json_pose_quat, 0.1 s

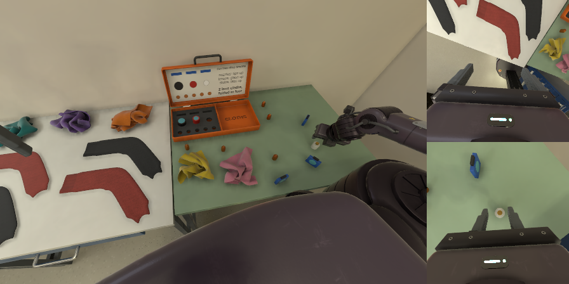R 298 -638 72, 32 -38 -87, -76 -64 0, 44. L 428 280 377, 0 0 -100, 2 -100 0, 110. Base. Head -26 54. Camera 119 -33 639, 52 -25 -81, -43 -90 0
{"right": {"position": [0.298, -0.638, 0.072], "rotation": [0.110, 0.876, -0.407, 0.235], "gripper": 0.044}, "left": {"position": [0.428, 0.280, 0.377], "rotation": [0.002, 1.000, 0.010, -0.002], "gripper": 0.110}, "base": [0.000, 0.000, 0.000], "head": [-0.449, 0.949]}

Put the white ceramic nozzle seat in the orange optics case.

{"right": {"position": [0.298, -0.639, 0.056], "gripper": 0.041}, "left": {"position": [0.428, 0.279, 0.377]}, "base": [0.000, 0.000, 0.001]}
